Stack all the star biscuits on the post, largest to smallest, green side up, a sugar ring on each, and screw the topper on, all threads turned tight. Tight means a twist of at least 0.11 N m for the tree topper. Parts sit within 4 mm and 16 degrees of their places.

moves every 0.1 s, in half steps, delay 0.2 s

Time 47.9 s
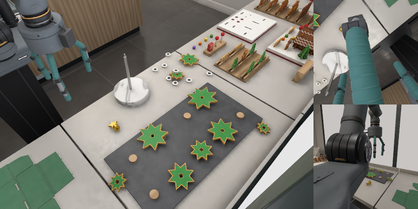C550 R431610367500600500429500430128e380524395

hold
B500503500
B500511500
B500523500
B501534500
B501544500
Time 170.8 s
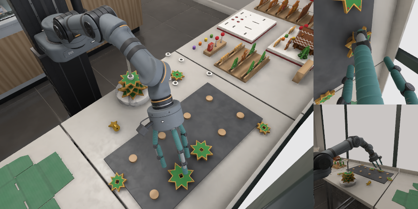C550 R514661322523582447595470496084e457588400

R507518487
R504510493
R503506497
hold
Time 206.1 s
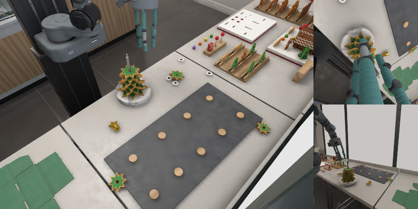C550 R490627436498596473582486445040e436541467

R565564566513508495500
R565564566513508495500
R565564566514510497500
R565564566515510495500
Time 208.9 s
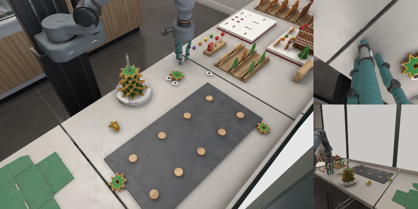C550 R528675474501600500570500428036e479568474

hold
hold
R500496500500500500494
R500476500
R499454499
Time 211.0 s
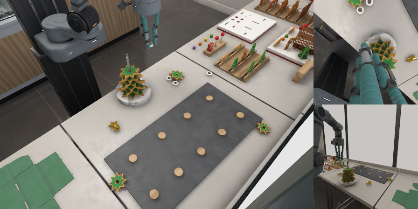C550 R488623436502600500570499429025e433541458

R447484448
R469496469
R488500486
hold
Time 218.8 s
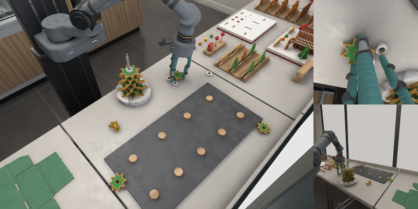C550 R518674440486599495549503413060e479571455

hold
hold
R501494499
R500468500
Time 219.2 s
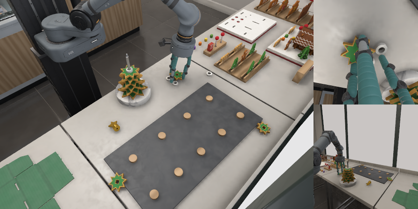C550 R518674440486599495549503413059e479571455

R496438499501502499500
R480418492501508499500
R464412486501514499500
R448414479500520497500e439442501
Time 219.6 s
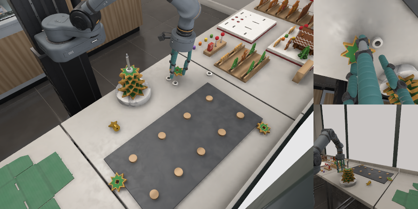C550 R517664440487599496548503412059e476568455

R438416475498524496500
R435416475498526496500
R434416474500526497500
R435418473503526497500
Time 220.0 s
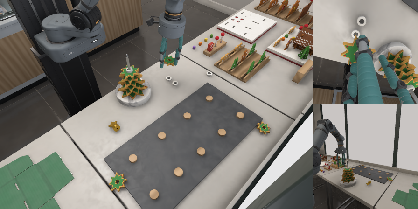C550 R504643434491600497531500405059e458551455

R437418474501526496500
R435416475501526496500
R434418474500526497500
R427436467500530497500
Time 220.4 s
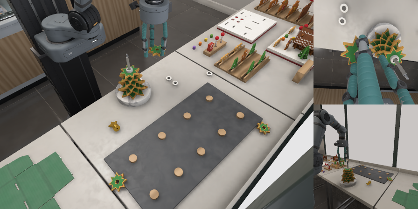C550 R492626429495600499515500401059e445545455

R422460466500530494500
R437488474501522496500
R460508484501514499500
R483514492499508501500
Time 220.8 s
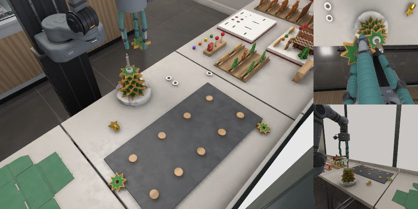C550 R475614422501600500492500400059e427540456

hold
R500500500
hold
R497500497
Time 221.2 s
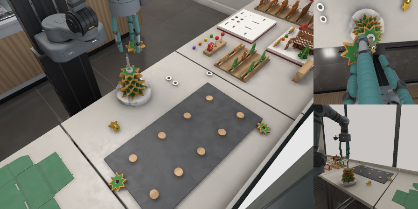C550 R473616421500600499489499401059e425540457

R477504484
R457510473
R461510475503500500500
R475510482501500501500
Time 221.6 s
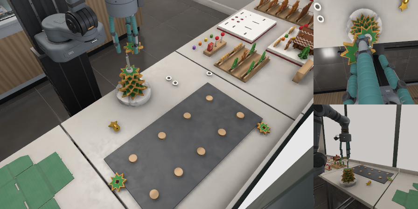C550 R468617418500600499489499401059e423540456

R488508492
R494506497
R496510499
R499520499
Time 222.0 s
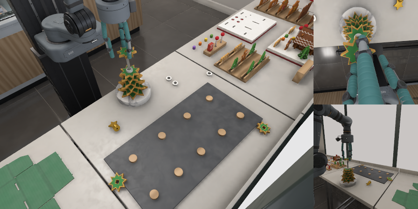C550 R464619416500600500489500401059e421540455

R503524500
R501520501
R499512501
hold
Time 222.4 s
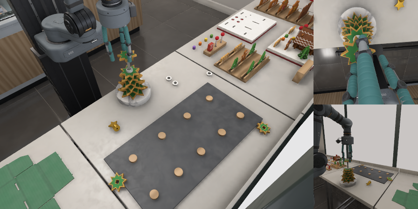C550 R464623415499600500489500401059e422540455

hold
R500522500
R500544500
R500552500
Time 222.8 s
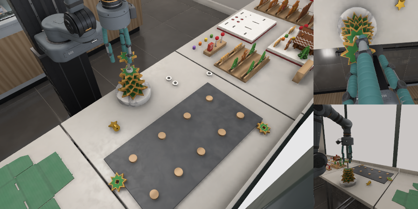C550 R464626416500600500489500401059e422540455

R500550500
R500538500
R500524500
R500510500
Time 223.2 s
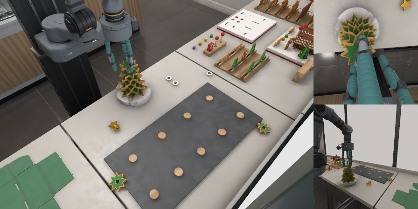C550 R464637415499600500489500401059e425540453

hold
hold
R500500500500500500515
hold
hold
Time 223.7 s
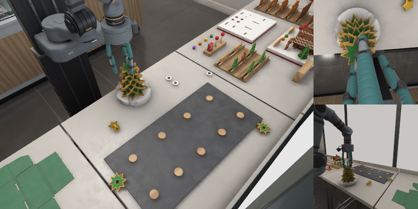C550 R464638415500600500489500401059e425540453

hold
hold
hold
R500494500
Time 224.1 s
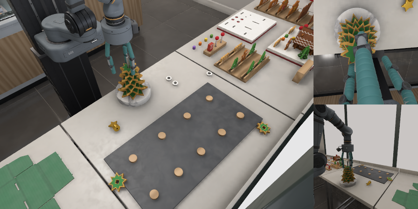C550 R464638415500600500489500401075e425540453

R500460500e493498513
R500422500500500500465e485498519
R506402505
R519402509500498500500
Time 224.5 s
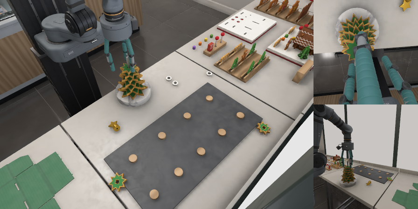C550 R464629415500600500489500401074e423540455

R549428524501492501500
R578464540501486501500
R585514544500484500500
R578554540500484500500
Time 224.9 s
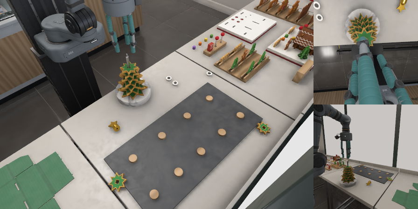C550 R471614419500600500493500400047e424540456

R565576533500486500500
R558586529501486499500
R555590529500486497500
R556592531500486497500
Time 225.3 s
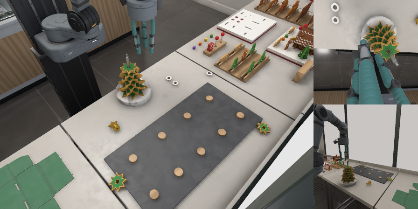C550 R487626427499600500504500400040e436542456

R556592531500486497500
R555592529500486497500
R555590529500486497500
R553586528500486497500
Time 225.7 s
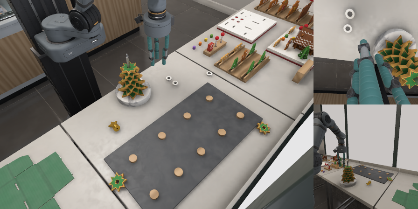C550 R499646434499600500515500401040e449547455

R542568523500488497500
R527544515
R512520505500498497500
hold
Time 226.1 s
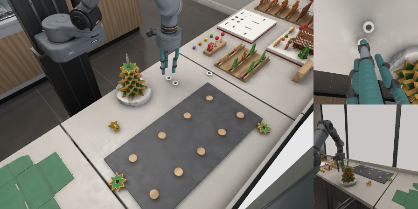C550 R509663439499600500524500403040e463555455

R500500500
hold
R500504500
R500522500
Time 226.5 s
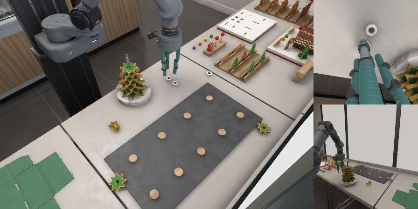C550 R510664440500600500525500403040e465556455

R500542500
R501546501
R501536501
R500522500
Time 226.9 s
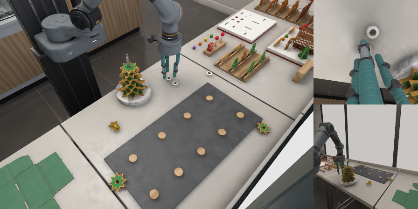C550 R510670440500600500525500403040e467558454

R499514499
R500508500
hold
hold
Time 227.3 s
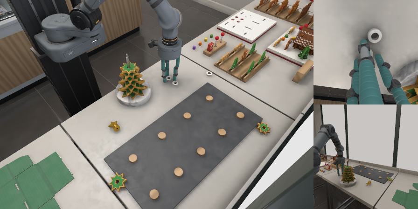C550 R510675440500600500524500403040e469561453

R500500500500498500482
hold
hold
hold
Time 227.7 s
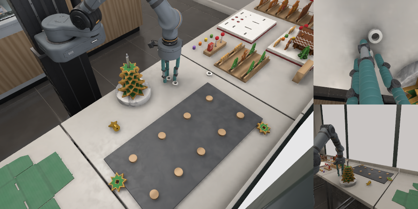C550 R510675440500600500525500403038e470561453

hold
hold
R500496500
R500478500500500500494
